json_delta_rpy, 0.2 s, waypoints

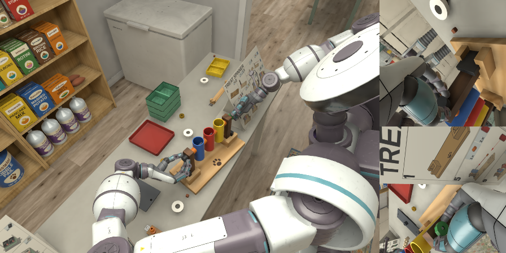R 459 -258 985, 20 98 0, 34 -7 -94, 19, tips 21 30 154, 22 86 155, 9 54 92. L 528 77 982, -21 -98 0, 85 -18 49, 18, tips 20 -37 153, 34 -74 154, 9 -76 155. Base. Camera 138 541 1907, 38 -53 -76, -84 -53 -6

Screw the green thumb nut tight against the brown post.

{"right": {"position": {"x": -0.1, "y": 0.0, "z": -0.1}, "rotation": {"roll": 0.2, "pitch": 0.0, "yaw": 0.4}, "grip": 0.09, "thumb": {"thumb_x": 0.0, "thumb_y": 6.2, "thumb_z": 0.0}, "index": {"index_x": 0.6, "index_y": -4.8, "index_z": 0.0}, "middle": {"middle_x": 0.0, "middle_y": 0.1, "middle_z": 0.3}}, "left": {"position": {"x": 0.3, "y": 0.5, "z": 0.1}, "rotation": {"roll": 0.2, "pitch": 0.2, "yaw": 0.0}, "grip": 0.03, "thumb": {"thumb_x": 0.6, "thumb_y": -20.6, "thumb_z": -6.5}, "index": {"index_x": -1.8, "index_y": 9.3, "index_z": -3.1}, "middle": {"middle_x": 0.0, "middle_y": 11.0, "middle_z": -5.0}}, "base": {"forward": -0.1, "left": -0.1, "turn_left": 0.0}}
